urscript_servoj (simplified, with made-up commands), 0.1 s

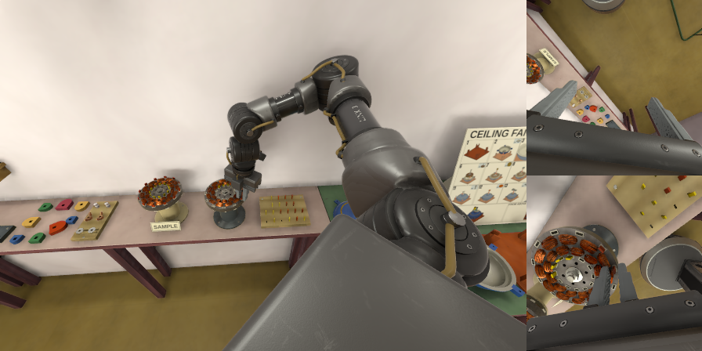R joints 104 51 -119 114 -65 -4 44, 485 -344 162, 11 4 -99, -95 -30 -11, 14. L joints 139 11 -138 68 -81 56 131, 583 246 498, 0 0 -100, 0 100 0, 110. Torso joints 793. Base. Head -46 43. Camera 108 -60 694, 51 -53 -68, -72 -69 0
right: servoj([1.8077, 0.8820, -2.0702, 1.9966, -1.1394, -0.0661, 0.7683])
right: rq_move(223)
left: servoj([2.4175, 0.1877, -2.4007, 1.1837, -1.4135, 0.9800, 2.2789])
left: rq_move(0)
set_torso([0.793])
set_base([0.000, 0.000, 0.0000])
set_head([-0.8042, 0.7518])

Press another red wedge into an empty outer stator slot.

right: servoj([1.8241, 0.8925, -2.0656, 2.0119, -1.1508, -0.0624, 0.7736])
left: servoj([2.4182, 0.1893, -2.3992, 1.1860, -1.4135, 0.9786, 2.2802])
set_base([0.000, 0.000, -0.0005])
